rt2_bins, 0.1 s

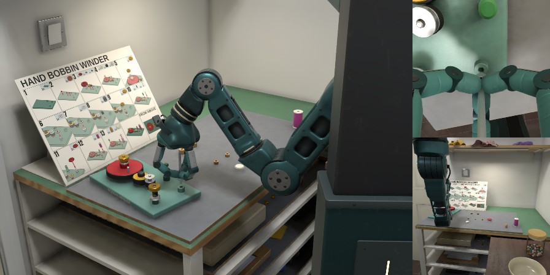R 164 404 63, 1 0 -100, 19 -98 0, 1, tips 0 -9 136, 8 4 136, -8 5 136. Base. Camera -954 266 664, 91 6 -40, 6 -100 -2

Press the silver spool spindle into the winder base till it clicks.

0 128 128 126 128 128 128 255 128 128 128 128 128 128 128 128 128 128 128 128
